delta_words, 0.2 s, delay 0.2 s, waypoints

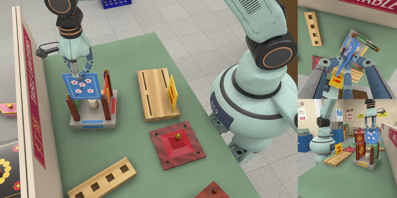R -211 554 541, -4 100 -7, -4 7 100, 1, tips 0 -11 146, 7 5 145, -5 4 145. Base. Camera 1630, 0 78 62, 100 -1 0

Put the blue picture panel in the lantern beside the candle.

R down 38 tipaway 1 close 1t500508495i491495495m508493494 B500500500
